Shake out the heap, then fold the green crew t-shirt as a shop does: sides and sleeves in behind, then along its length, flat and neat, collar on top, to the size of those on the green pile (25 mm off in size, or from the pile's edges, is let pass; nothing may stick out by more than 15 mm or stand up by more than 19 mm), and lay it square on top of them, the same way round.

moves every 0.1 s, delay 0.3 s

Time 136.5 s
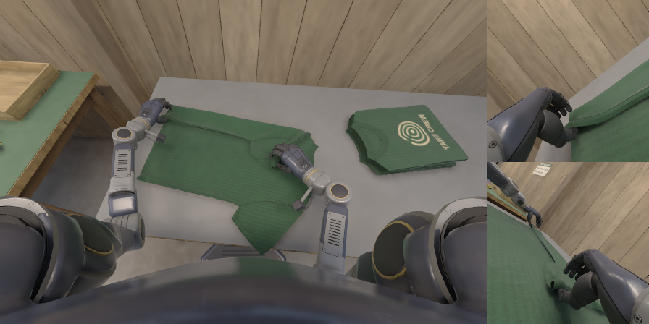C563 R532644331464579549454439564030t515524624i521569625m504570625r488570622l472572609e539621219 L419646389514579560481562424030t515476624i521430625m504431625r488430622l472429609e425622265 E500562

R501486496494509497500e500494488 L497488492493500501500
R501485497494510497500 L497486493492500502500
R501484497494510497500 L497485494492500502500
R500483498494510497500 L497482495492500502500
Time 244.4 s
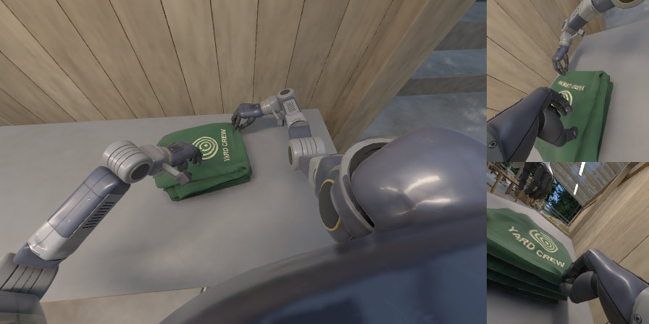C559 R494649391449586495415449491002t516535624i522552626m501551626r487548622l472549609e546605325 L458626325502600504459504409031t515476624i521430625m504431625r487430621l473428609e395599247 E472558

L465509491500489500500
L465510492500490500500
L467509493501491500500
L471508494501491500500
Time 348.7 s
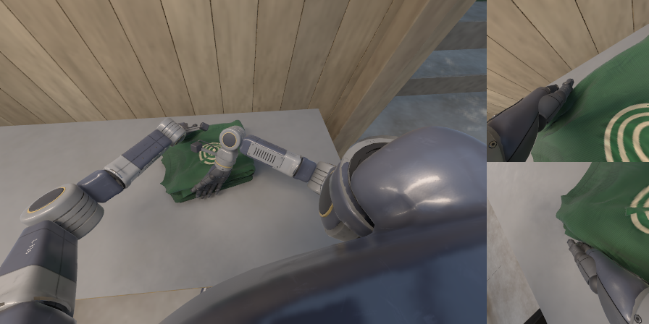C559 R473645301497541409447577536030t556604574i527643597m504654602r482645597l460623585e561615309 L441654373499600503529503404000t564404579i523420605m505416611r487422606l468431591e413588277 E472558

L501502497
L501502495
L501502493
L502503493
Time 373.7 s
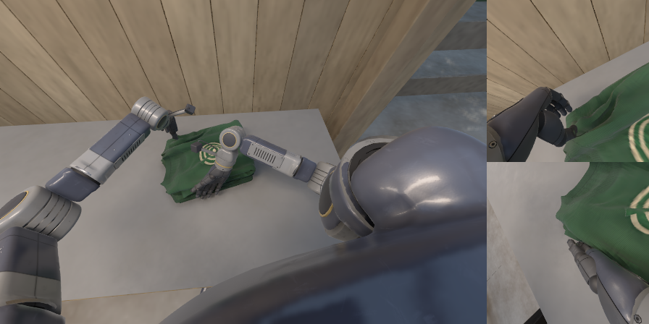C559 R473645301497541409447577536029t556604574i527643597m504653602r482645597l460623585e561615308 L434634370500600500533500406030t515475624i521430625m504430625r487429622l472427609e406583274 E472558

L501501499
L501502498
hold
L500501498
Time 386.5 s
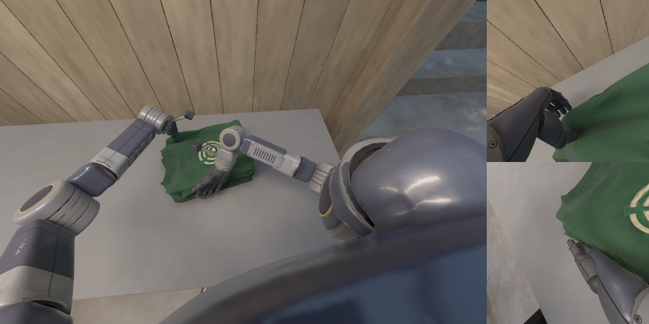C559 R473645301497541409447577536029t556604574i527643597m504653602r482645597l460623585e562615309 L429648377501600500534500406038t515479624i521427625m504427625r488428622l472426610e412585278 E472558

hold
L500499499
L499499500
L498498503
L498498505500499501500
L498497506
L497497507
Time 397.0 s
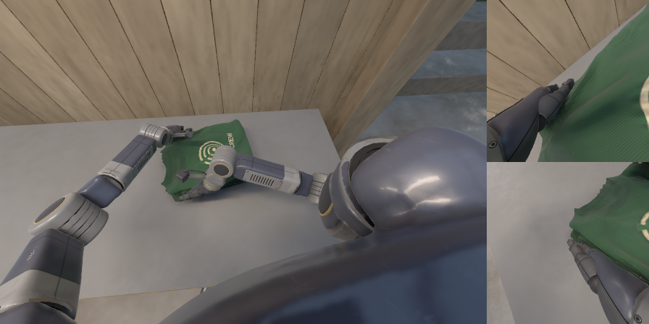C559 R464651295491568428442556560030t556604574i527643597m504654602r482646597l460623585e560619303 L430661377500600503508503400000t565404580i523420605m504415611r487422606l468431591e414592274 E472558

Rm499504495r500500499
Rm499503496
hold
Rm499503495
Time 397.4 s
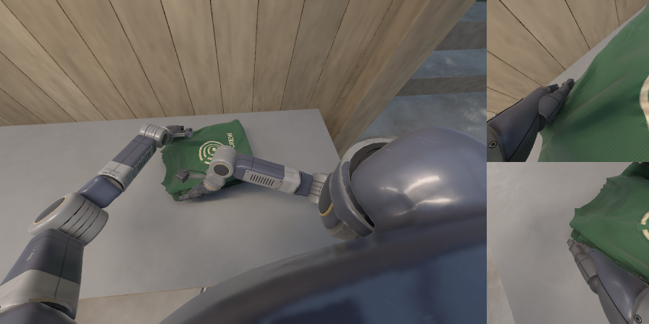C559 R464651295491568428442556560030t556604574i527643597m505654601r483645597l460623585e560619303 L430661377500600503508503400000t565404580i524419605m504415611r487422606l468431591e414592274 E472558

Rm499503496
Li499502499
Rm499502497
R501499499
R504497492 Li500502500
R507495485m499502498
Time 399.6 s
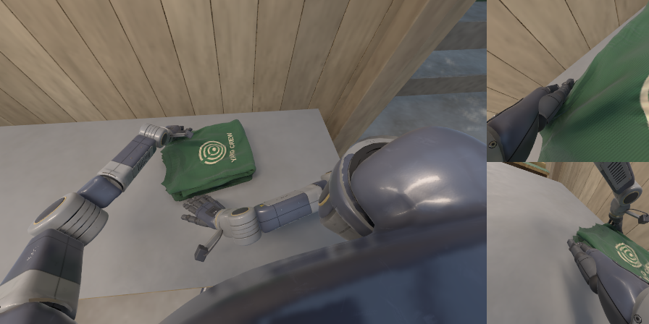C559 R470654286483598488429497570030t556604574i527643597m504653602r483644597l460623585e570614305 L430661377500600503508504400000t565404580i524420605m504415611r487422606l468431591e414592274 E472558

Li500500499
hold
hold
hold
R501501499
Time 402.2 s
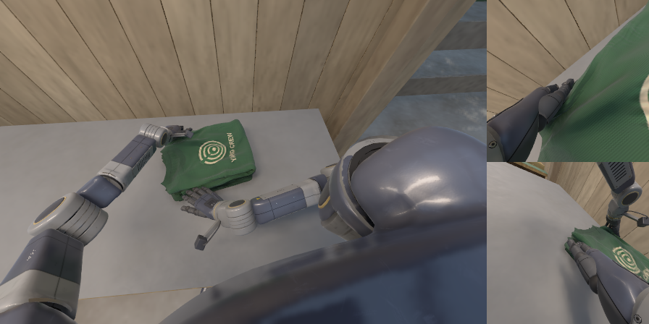C559 R468657295483598492428493569030t556604574i527643597m504653602r483644597l460623585e570612308 L430661377500600503508503400000t565404580i523420604m504415611r487422606l468431591e414592274 E472558

R499500504 Li501501500
R499500502
Rr500500501
hold
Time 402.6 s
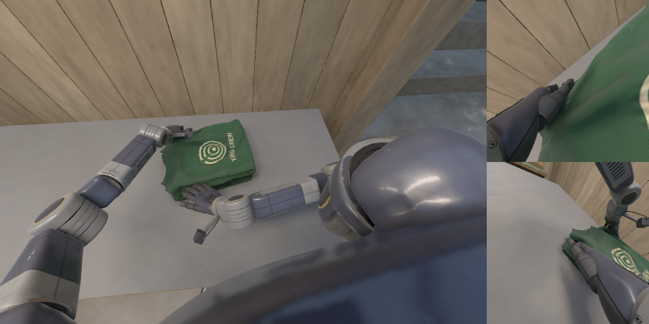C559 R467656298483598492428493569030t556604574i527643597m504653602r483644597l460623585e569611309 L430660377500600503508503400000t565404580i523419605m504415611r487422606l468431591e414592274 E472558

hold
Rr499500500
Rr499500500 Li499500499
R500501499
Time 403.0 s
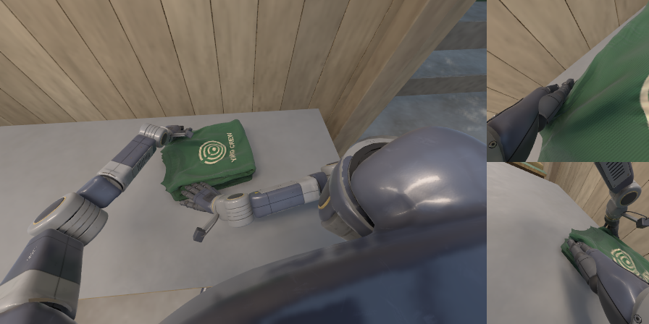C559 R466657299483598492428493569030t556604574i527643597m505653602r483645597l460623585e569611309 L430660377500600503508503400000t565404580i524420605m504415611r487422606l468431591e414592274 E472558

R500502500
hold
R501501499
Li500501500
R500501499
R499502501 Li500501501
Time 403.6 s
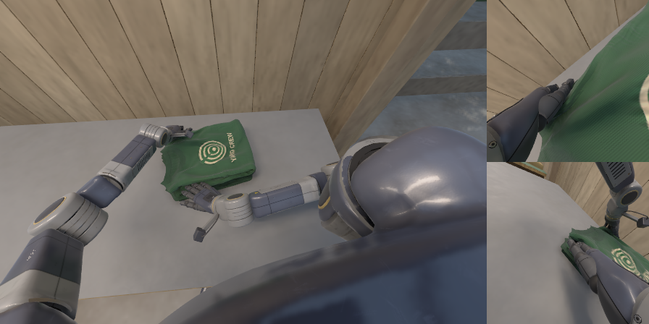C559 R466657299483598492428493569030t556604574i527643597m505653602r482645597l460623585e569611309 L430661377500600503508503400000t565404580i523419604m504415611r487422606l468431591e414592274 E472558

R499501502
R499501503
R498501504
R498501504 Li501500500
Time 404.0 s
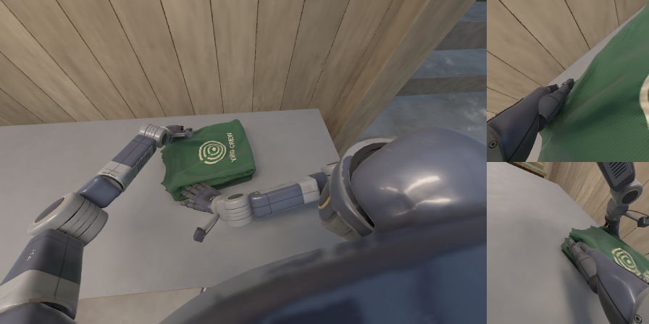C559 R466658300483598492428493569030t556604574i527643597m504653602r482645597l460623585e569611309 L430660377500600503508503400000t565404580i523420605m504415611r487422606l468431591e414592274 E472558

R498501503
R498501503
R498501503r499499501
R499501503 Li500501499
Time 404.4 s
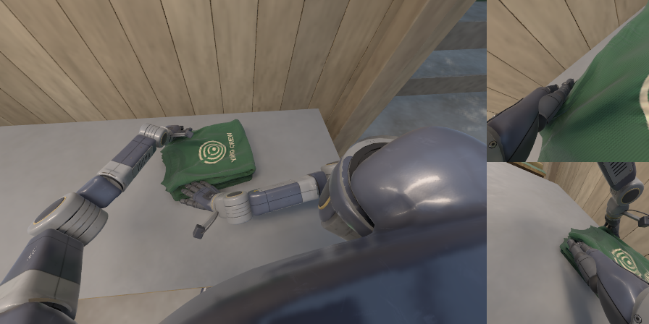C559 R466658302483598492428493569030t556604574i527643597m505653602r483645597l460623585e569611309 L430660377500600503508503400000t565404580i523420605m504415611r487422606l468431591e414592274 E472558

R499501504
R498502504
R498502503 Li499501500
R499501503m499499501
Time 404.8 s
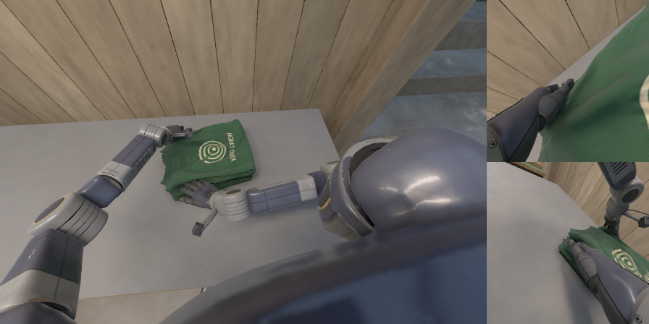C559 R465658303483598493428493569030t556604574i527643597m505654602r483645597l460623585e569611310 L430660377500600503508503400000t565404580i524419605m504415611r487422606l468431591e414592274 E472558

R499502504
R499502504
R499502504r498499501
R499502503499500499500
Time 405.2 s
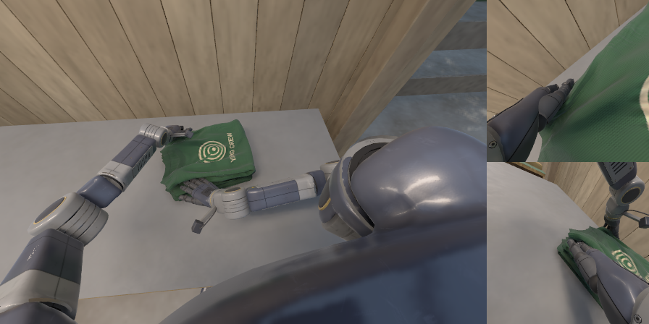C559 R464658305483598493428492569030t556604574i527643597m505654602r483645597l460623585e569611310 L430660377500600503508503400000t565404580i523419605m504415611r487422606l468431591e414592274 E472558

hold
hold
Rr498499502
Li501502499
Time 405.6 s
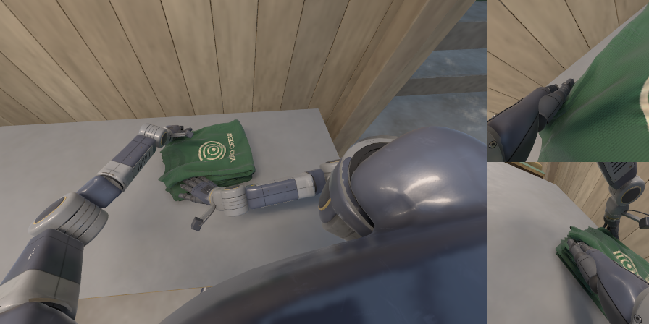C559 R463659307482598493428492569030t556604574i527643597m505654602r483645597l461623585e568611311 L430660377500600503508503400000t565404580i523419605m504415611r487422606l468431591e414592274 E472558

R501501500
R501498499
R501496499 Li500502500
R501493498498500499500r498499500
R501490495498500499500
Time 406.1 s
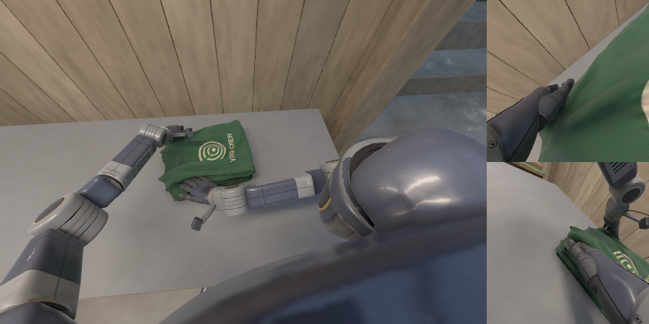C559 R463659307482598493428492569030t556604574i527643597m504654602r482645597l461623585e568611311 L430660377500600503508503400000t565404580i523419605m504415611r487422606l468431591e414592274 E472558

R502492492r499499499
R503495489m500501499r501499500
R504496485r501503496
R506497483 Li499501500
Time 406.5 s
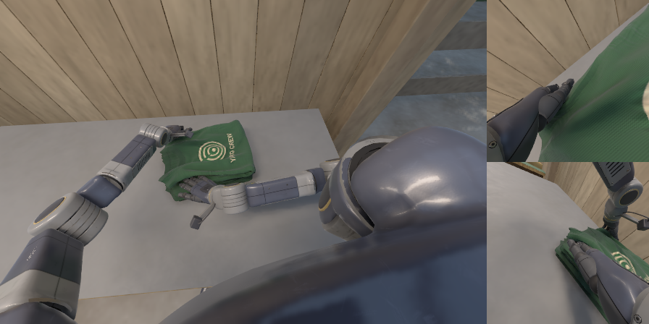C559 R464656306484598491428494569029t556604574i527643597m504653602r481642601l461623585e568611311 L430660377500600503508503400000t565404580i523420605m504415611r487422606l468431591e414592274 E472558

R506498482
R506498482r500504495
R506498483
R506498484
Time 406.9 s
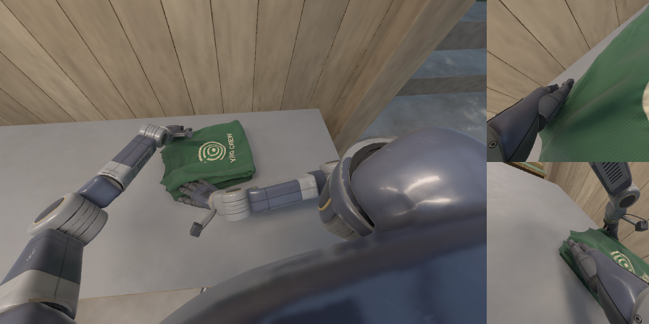C559 R465654300484598491428494569030t556604574i527643597m504654602r482641602l460623585e568611310 L430660377500600503508503400000t565404580i523420605m504415611r487422606l468431591e414592274 E472558

R506497484
R506497484
R506497484r500503496 Li501500500
R506498485
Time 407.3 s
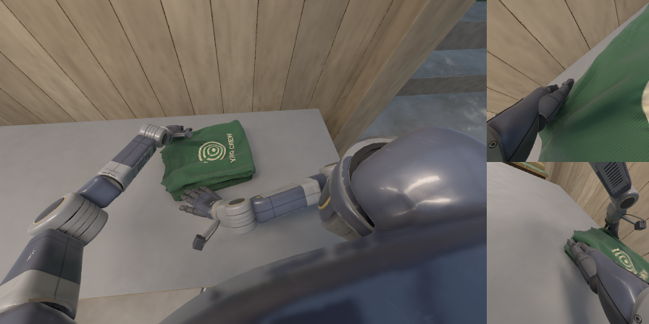C559 R468653293483598491428494569030t556604574i527643597m504654602r482642602l460623585e569612309 L430660377500600503508503400000t565404580i523420605m504415611r487422606l468431591e414592274 E472558

R505498486
R505497488
R504498490e496499502
R503499494e495498505
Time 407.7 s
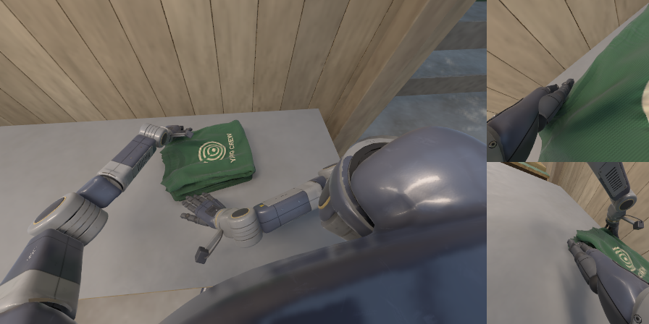C559 R471652287484598491428494569030t556604574i527643597m504654602r482642602l460623585e568613308 L430660377500600503508503400000t565404580i523420605m504415611r487422606l468431591e414592274 E472558

R501500496e496499504 Le499497502
Re498500501
hold
Li499500500
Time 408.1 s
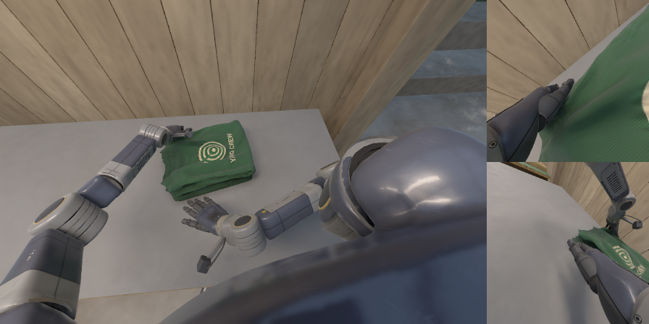C559 R472651283484598491428494569030t556604574i527643597m504654602r483642602l460623585e567612309 L430661377500600503508503400000t565404580i523420605m504415611r487422606l468431591e414592274 E472558

L500499500
L498499506
L496497512
L497490511
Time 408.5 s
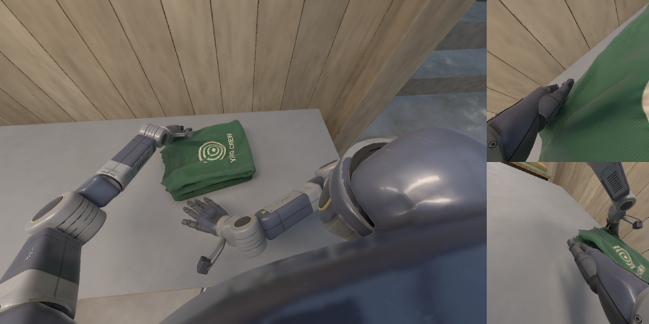C559 R472651283484598491428494569030t556604574i527643597m504654602r483642602l460623585e567612310 L430660377500600503508503400000t565404580i523420605m504415611r487422606l468431591e413591275 E472558

L498481507
L499467503i501500500
L499457499501501500500
L496461495502503500500
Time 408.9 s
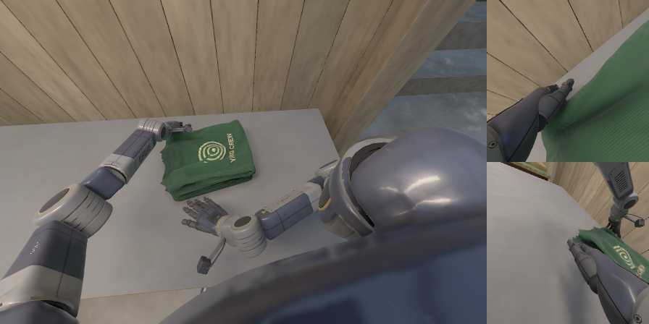C559 R472651283484598491428494569030t556604574i527643597m504654602r483642602l460623585e567612309 L429658381500600503508503400000t565404580i523420605m504415611r487422606l468431591e416589278 E472558

L492472490503505500500e478494488
L484480480504506500500e471500477
L476485470505508499500e467508465
L471488463505509499500e467512456
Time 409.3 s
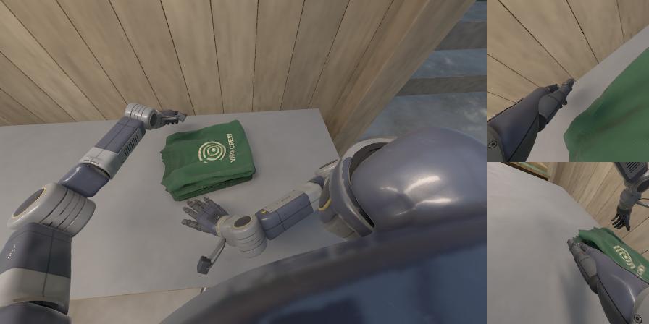C559 R472651283484598491428494569030t556604574i527643597m504654602r483642602l460623585e567612310 L428642381500600506505506400000t565404580i523420605m504415611r487422606l468431591e410585277 E472558

L470490459506508499500e471513453
L473494460505508499500
L478498462505509499500
L481500463505509499500
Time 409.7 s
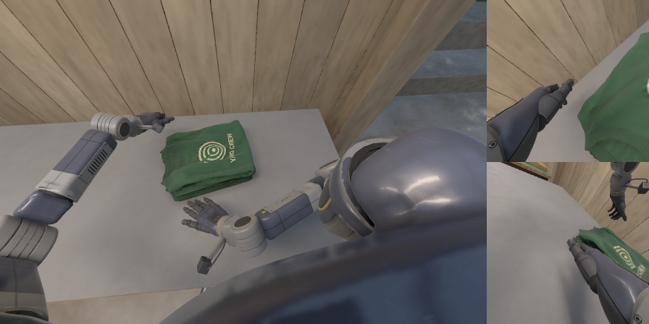C559 R472652283484598491428494569030t556604574i527643597m504654602r483642602l460623585e567612310 L417636368501599514493514401000t565404580i523420605m504415611r487422606l468431591e397588262 E472558

L483501463504508499500
L484501463504508498500e496510461
L484502462504508498500e499510462
L485503461504508498500e504512463
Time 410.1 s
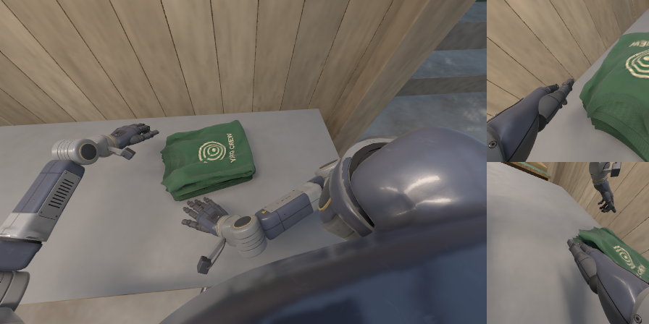C559 R472652283484598491428494569030t556604574i527643597m504654602r483642602l460623585e567612310 L407635352504598522481522404000t565404580i523420605m504415611r487422606l468431591e389594241 E472558

L486503460504508498500
L487504460504509499500
L489506460504509499500
L491507463504507498500
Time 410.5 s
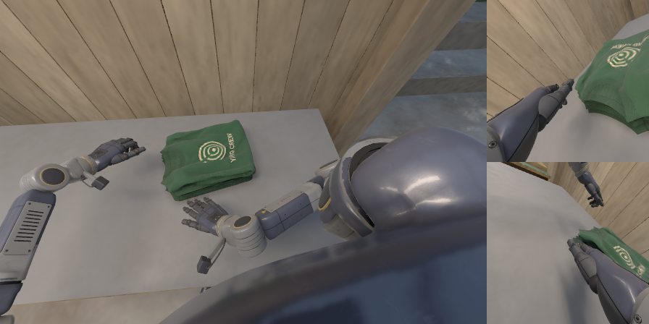C559 R472651283484598491428494569030t556604574i527643597m504654602r483642602l460623585e567612310 L401636335510596527471529409000t565404580i523420605m504415611r487422606l468431591e389599224 E472558

L493507467503506498500
L496506475502505499500e508504485
L497504483501504500500
L499503491500502500500
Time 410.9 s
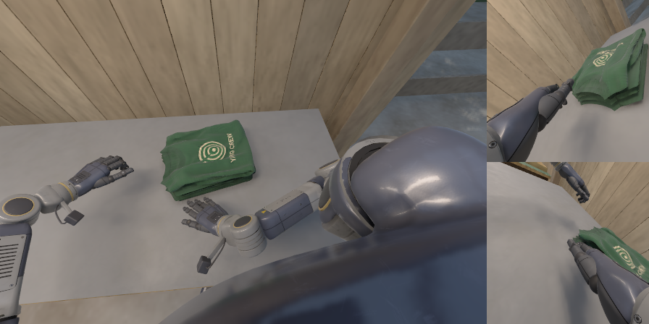C559 R472651283484598491428494569030t556604574i527643597m504654602r483642602l460623585e567612310 L396638319515593533461536415000t565404580i523420605m504415611r487422606l468431591e396606209 E472558

L500501497
hold
hold
hold
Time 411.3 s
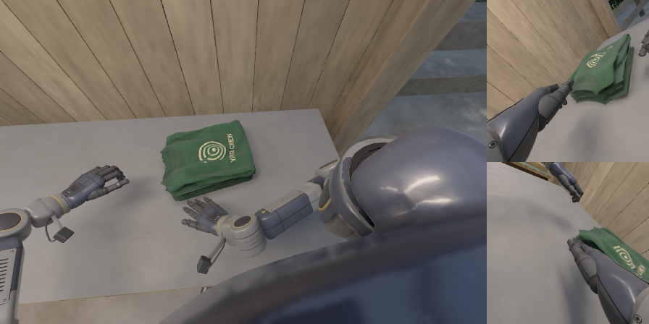C559 R472652283484598491428494569030t556604574i527643597m504654602r483642602l460623585e567612310 L395640313517592534457538418000t565404580i523420605m504415611r487422606l468431591e399608204 E472558

hold
L502499500
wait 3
Li500497502
Lt498498498i500483508m500491505r500496502
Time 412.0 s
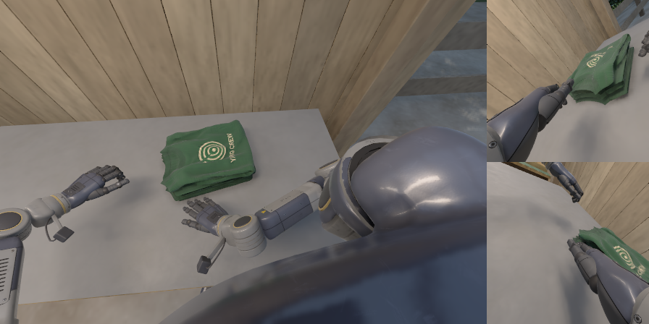C559 R472652283484598491428494569030t556604574i527643597m504654602r483642602l460623585e567612310 L395640313517593534457538418000t565404580i523420605m504415611r487422606l468431591e399608204 E472558

Lt495495497i501463508m500468509r499479508l499491505
Lt494495497i502451496m500450503r497457506l496474508
Lt494495496i502462488m500449489r496446492l494458501
Lt495496497i502480487m500469485r497462487l494463493
Li501491492m500487490r499481488l496476488
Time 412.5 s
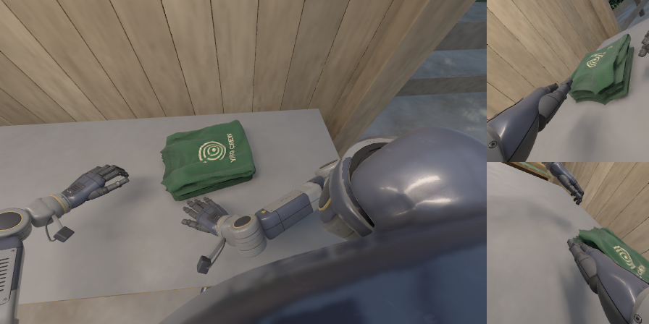C559 R472652283484598491428494569030t556604574i527643597m504654602r483642602l460623585e567612310 L395640313517593534457538418000t562401578i524390615m504393620r486407613l468425595e399608204 E472558

Li501494494m500493493l498489491
Lr500495496
R501497503 L501500502m500497497r499497497l500497497
R501493508501498500500 L502501506500501500500
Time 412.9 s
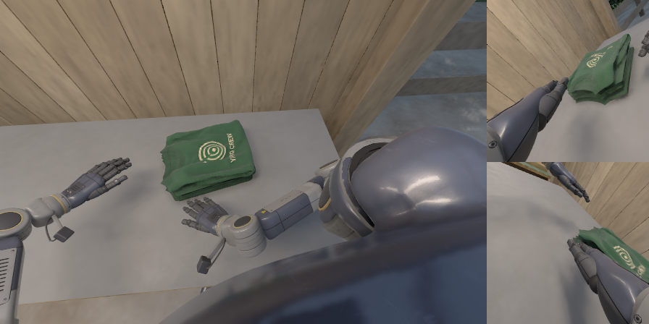C559 R472652283484598491428494569030t556604574i527643597m504654602r483642602l460623585e567612310 L395640313517593534457538418026t556396574i526359600m504351606r483359601l461381589e399608204 E472558

R502487516502496501500 L503502512501502500500
R503482524503494502500 L504503517501503501500r500501500
R505479531504492502500 L506504521501504501500r500497496
R508478535505490502500 L507504524501504501500
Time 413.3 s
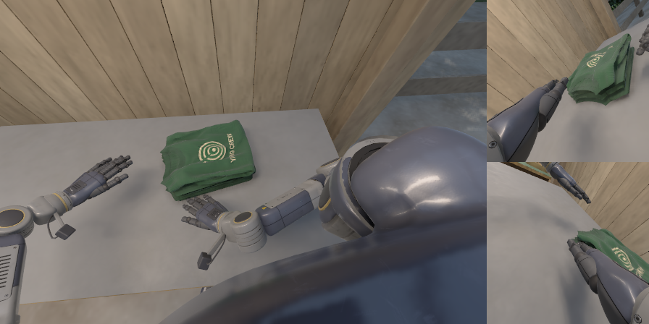C559 R472650286484598492427494568030t556604574i527643597m504654602r483642602l460623585e568611311 L395640315518593533457538418029t555396574i527357597m504347602r482358601l460377585e398607206 E472558

R510479536505489502500 L509504525501504501500
R511482536505489502500 L510504525502504501500
R513486535505491503500 L511505523502504501500e496496524
R516490535505495503500 L511505521502504501500e497495523
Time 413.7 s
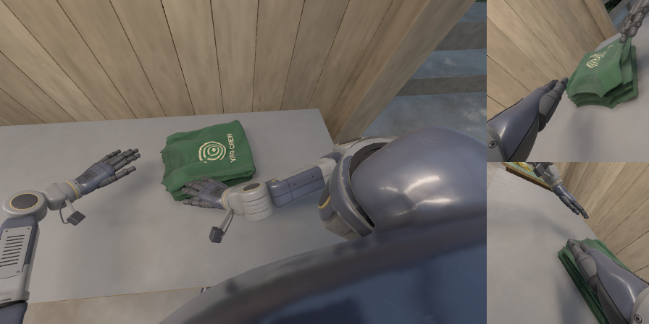C559 R474641300482598496418488557030t556604574i527643597m504654602r483642602l460623585e576599319 L398642325519592533451538421029t555396574i527357597m504347602r483358602l460377585e396607214 E472558

R520493535505497504500 L512504519502504500500
R524494536505497504500 L513504518501504500500
R529495535505498504500 L514504517501505501500
R532496534505498504500 L515505516502505501500
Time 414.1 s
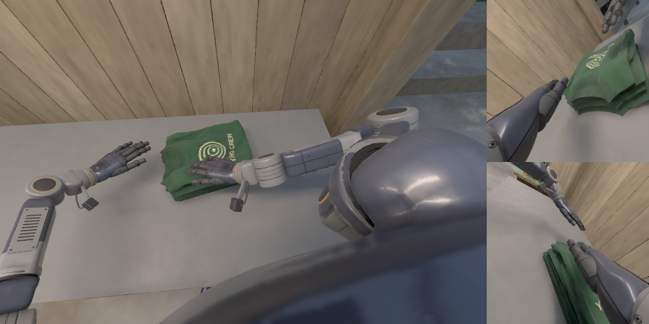C559 R480635316479598501413481546030t556604574i527643597m504654602r483642602l460623585e588578324 L402645335520592534446540426029t555396574i527357597m504347602r483358602l460377585e394605225 E472558

R534497532505498503500 L516504514502505501500
R535497530505498503500 L518504513502505501500
R535498527505498504500 L520503513502505501500
R535499524504499504500 L523503512502506501500e504498516
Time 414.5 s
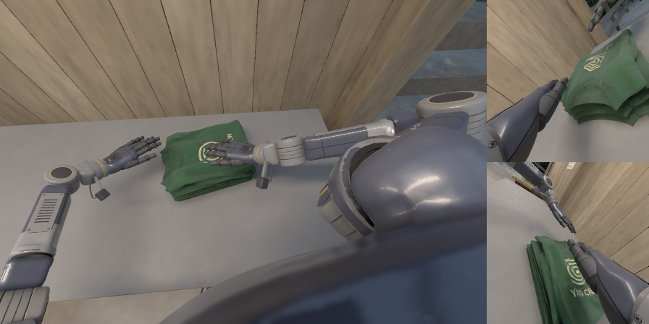C559 R493633332473596508413472541030t556604574i527643597m504654602r483642602l460623585e600562316 L408647343522591534440541431029t555396574i527357597m504347602r483358602l460377585e395604234 E472558

R536501521503501503500 L525503511502506502500e504498516
R537502519502502502500 L526503511503506502500e506499515
R538503518501502502500 L526503510503506501500
R539505517501502503500 L525504508502506501500
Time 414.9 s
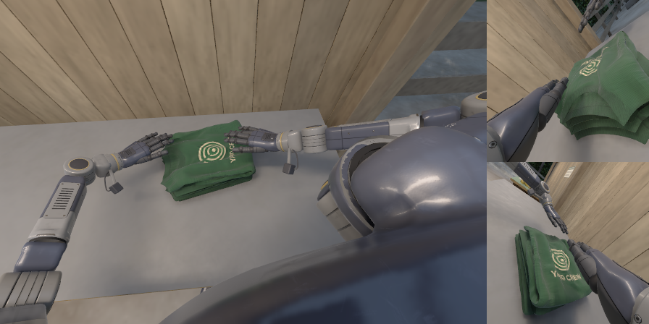C559 R509632345468594513414465537030t556604574i527643597m504654602r483642602l460623585e607552306 L418649349524591535434541437029t555396574i527357597m504347602r483358602l460377585e397604241 E472558

R541506516501503503500 L522506506502505501500
R542507514501503503500 L519507505502505501500
R541507512501502502500 L516509503502504501500
R537507509501502502500e504508489 L512513501
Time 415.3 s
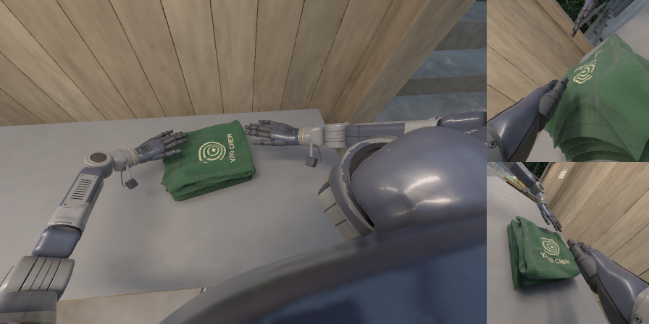C559 R526634353464592516417461539030t556604574i527643597m504654602r483642602l460623585e611549298 L429651354525590535428542445029t555396574i527357597m504347602r483358602l460377585e400604247 E472558

R530507506501502501500 L508514500
R522505503501501501500 L505511499
R513502501 L502507499500500500500
R505501500
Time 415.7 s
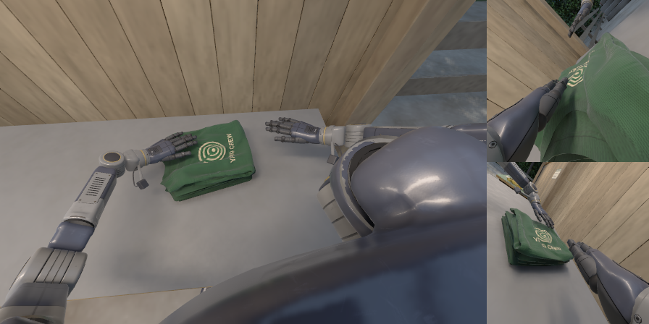C559 R543637358462590519420457541030t556604574i527643597m504654602r483642602l460623585e613551292 L435656355525590536425542449029t555396574i527357597m504347602r483358602l460377585e404605251 E472558

hold
hold
hold
L500500498
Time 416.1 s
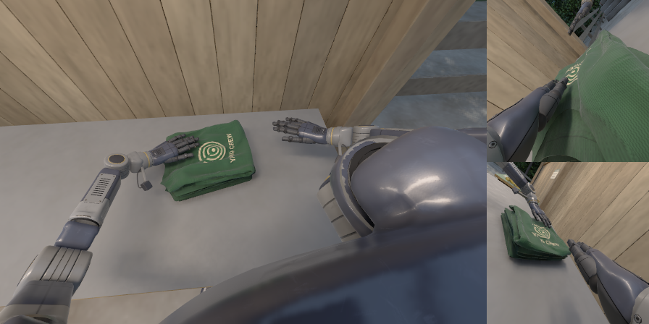C559 R549639359461590520420456541030t556604574i527643597m504654602r483642602l460623585e613552290 L436659356526590536425542449029t555396574i527357597m504347602r483358602l460377585e405607252 E472558

hold
R499498498
hold
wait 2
L500502498
